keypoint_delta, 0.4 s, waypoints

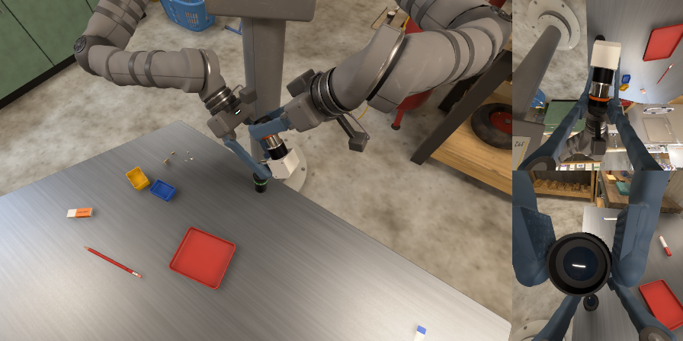R 15 515 305, 56 63 -54, -53 -23 -82, 24. L 8 406 338, -55 77 33, -63 -13 -77, 36. Camera 662, -2 87 50, 100 3 0

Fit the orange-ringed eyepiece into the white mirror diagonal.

R499500500489493481514504520 L498503491513505520504499502
